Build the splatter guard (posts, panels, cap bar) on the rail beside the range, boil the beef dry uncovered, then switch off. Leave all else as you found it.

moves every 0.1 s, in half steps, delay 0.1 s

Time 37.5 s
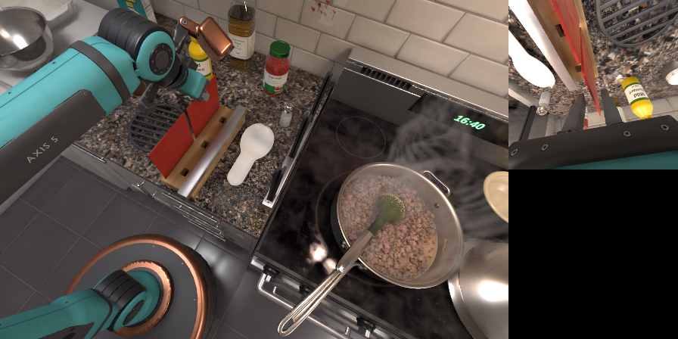C564 R472614356522588543411500546027

hold
hold
R498500499500500500474
hold
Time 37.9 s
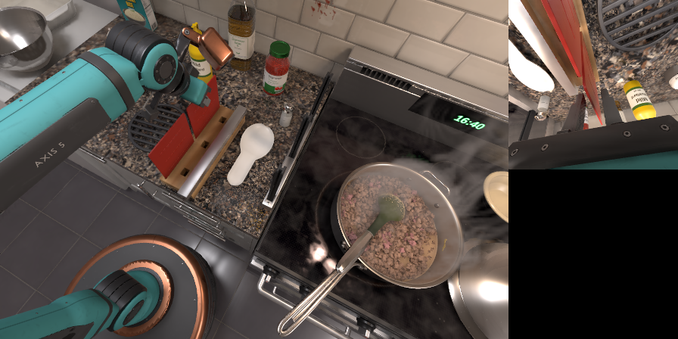C564 R472617356522588543411500546027

hold
hold
hold
hold
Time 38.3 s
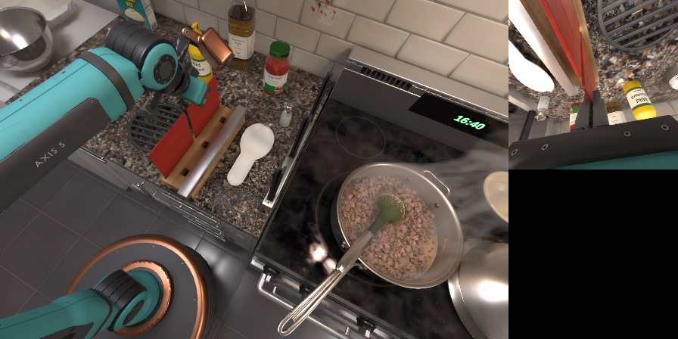C564 R472617356522588543411500546003

R501480498
R501462498
R501440498
R504428498
R518422496
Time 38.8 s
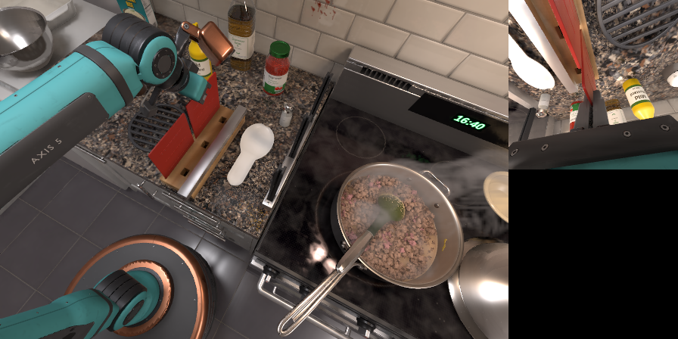C564 R472613356522588542411500546003

R539420492
R565422482
R588424470
R605426456
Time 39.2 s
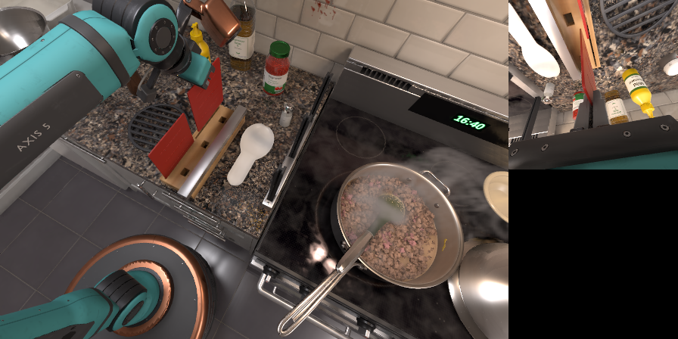C564 R479600355522588542411500546003

R614426445
R615428434
R614426429
R611424425
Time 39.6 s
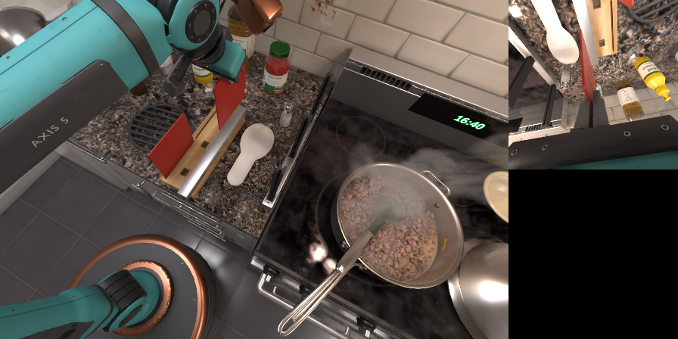C564 R494590348521588543411499546003

R609422426
R610418431
R611416441
R615416466
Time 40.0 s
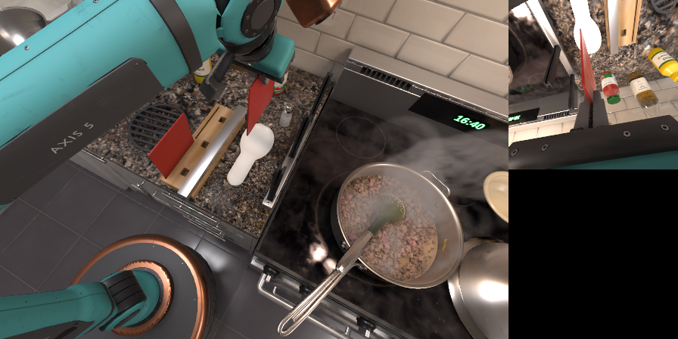C564 R511579336522588543411499546003

R616420494
R612432526
R602446551
R583466565
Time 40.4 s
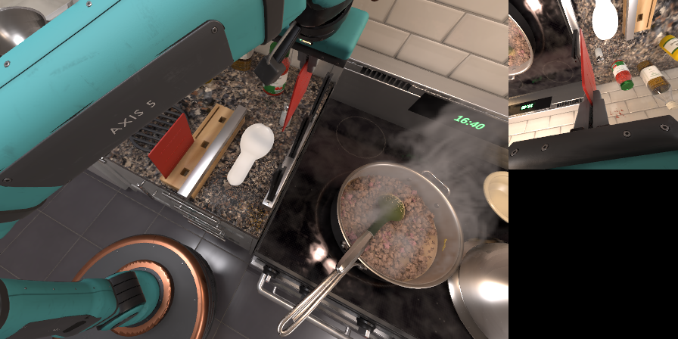C564 R530566333522588542411500546003

R563484563501500498500
R539502549
R520516530
R508516514
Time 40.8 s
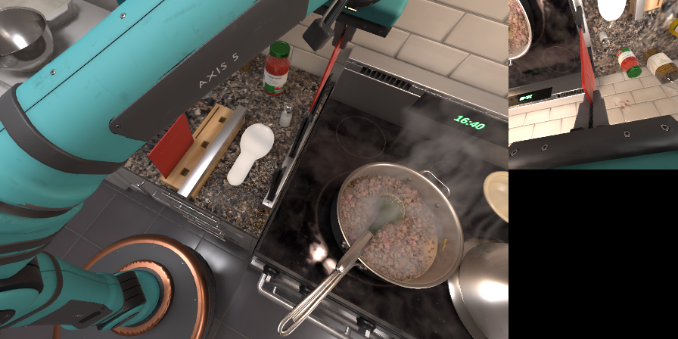C564 R542563343522588542411500546003

hold
hold
hold
hold
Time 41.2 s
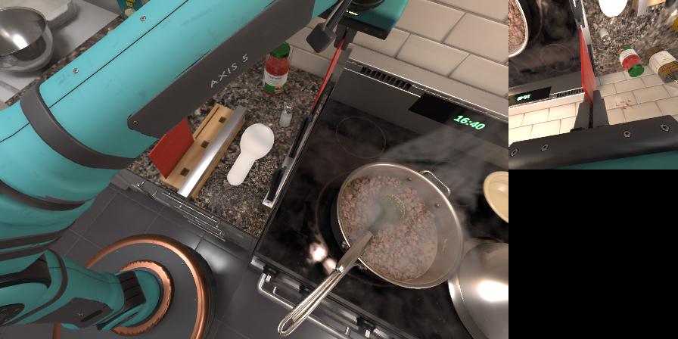C564 R543565344522588543411500546003

hold
R496496500
hold
R493496501
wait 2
R497496498
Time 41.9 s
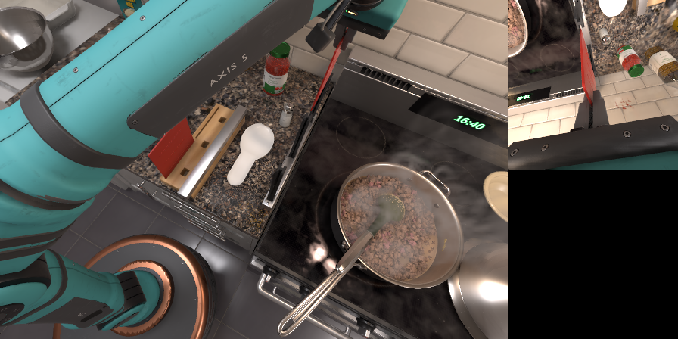C564 R543565345522588542411500546003

hold
hold
R497498498
R497500498
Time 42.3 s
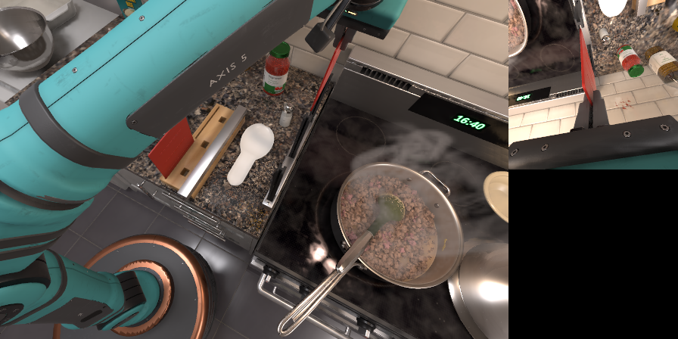C564 R543565345522588542411500546003

R497504498
R498508499
R498510499
R497512498
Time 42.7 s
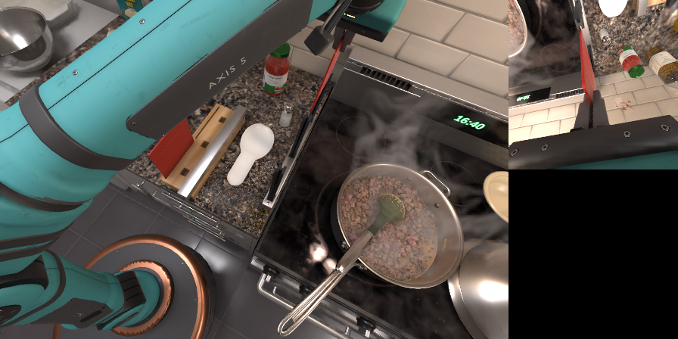C564 R543567345522588543411500546003

R497510498
R497510498
R497510498
R498512499
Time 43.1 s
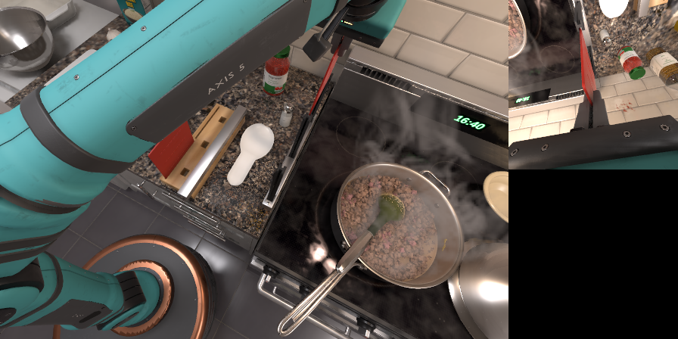C564 R543569344522588543411500546003

R496510500
hold
hold
R497498498
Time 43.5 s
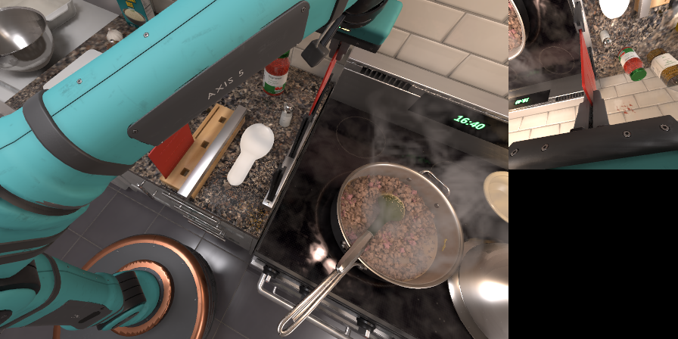C564 R543571345522588542411500546003

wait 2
R497510498
R497526498
R498548499
R498564499
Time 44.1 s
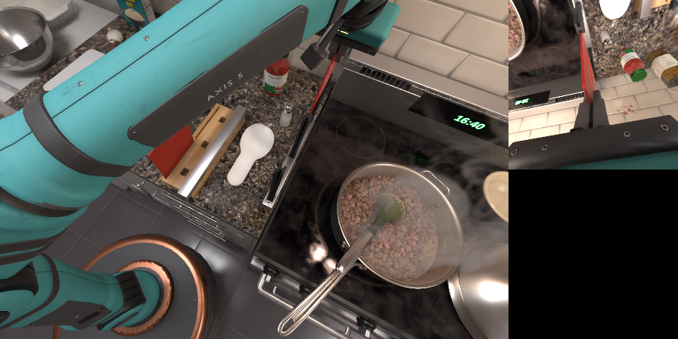C564 R543573345522588542411500546003

R497576498
R497582498
R497584498
R497586498
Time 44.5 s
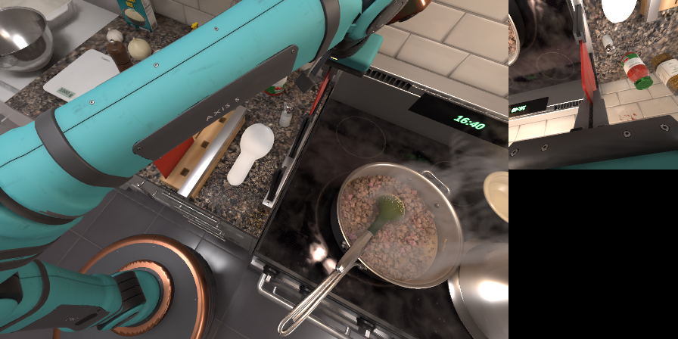C564 R543586345522588543411500546003

R497586498
R497584498
R497578498
R497568498
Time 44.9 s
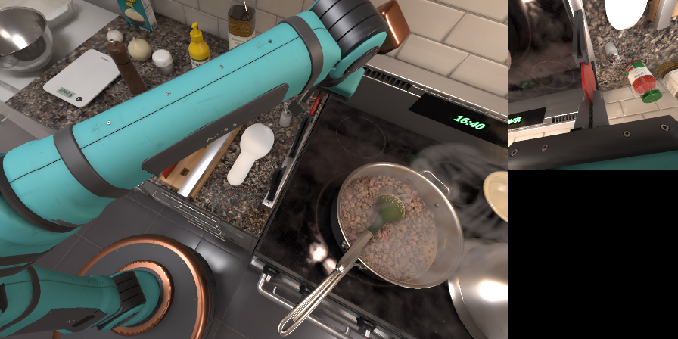C564 R543598345522588543411500546003

R497552498
R497538498
R498528499
R498522499
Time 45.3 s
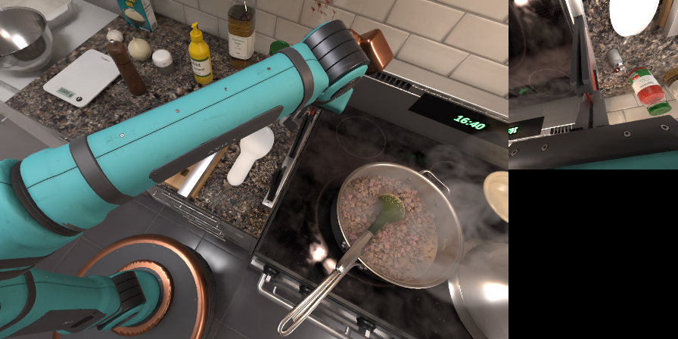C564 R543608344522588543411500546003

hold
R497504498
hold
hold
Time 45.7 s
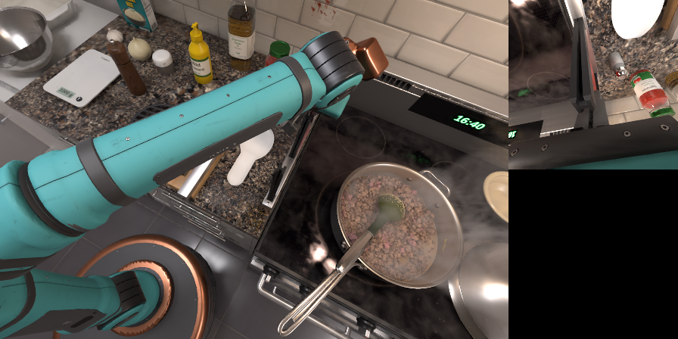C564 R543611345522588543411500546003

hold
hold
R497498501500500500523
hold
hold
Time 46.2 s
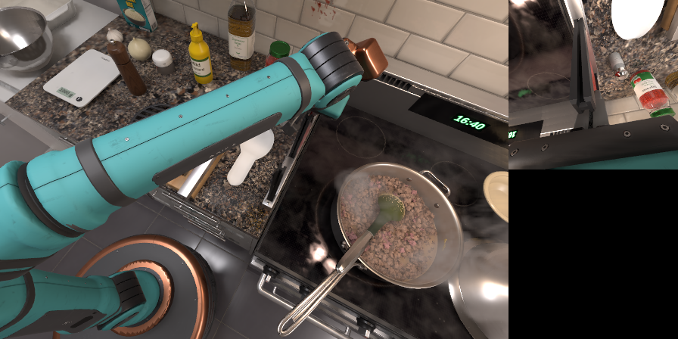C564 R543611344522588543411500546004

hold
R497488498
R497470498
R497448498
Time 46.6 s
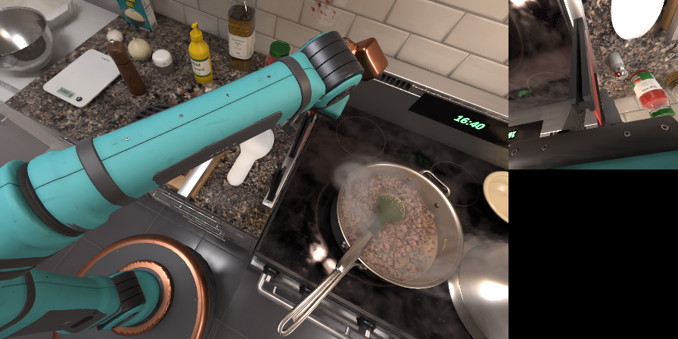C564 R543611345522588542411500546026

R494430499
R481432496
R461450492
R431474484
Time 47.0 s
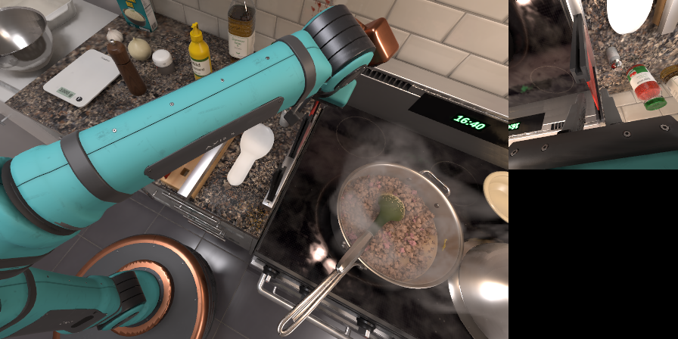C564 R542602344522588542411500546026

R403490477
R379500471
R362506468
R353508463
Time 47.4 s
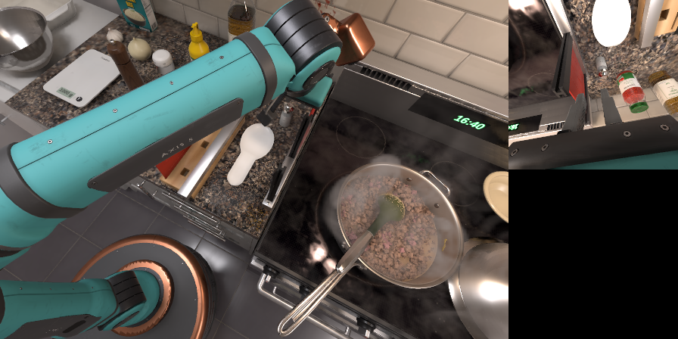C564 R528600341522588543411500546026

R349510463
R348510460
R348510460
R349510458
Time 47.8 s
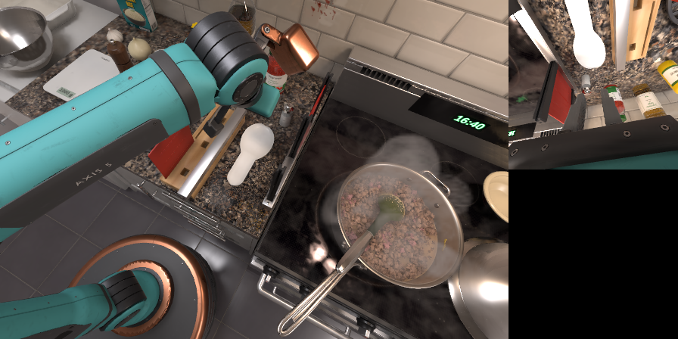C564 R505602336523588543411500546026

R349510458
R348510460
R348510460
R354510461
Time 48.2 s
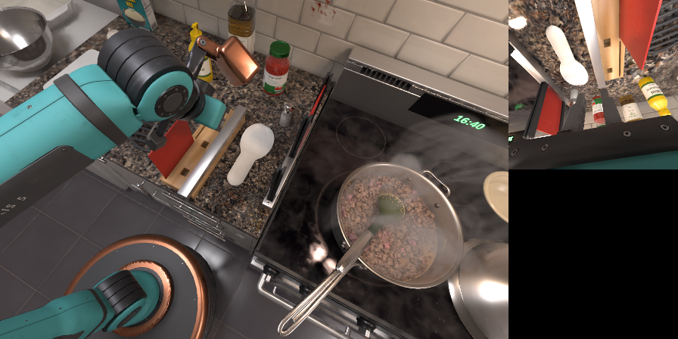C564 R481604330523588543411500546026

R367510464
R389508469
R414506477
R443502484
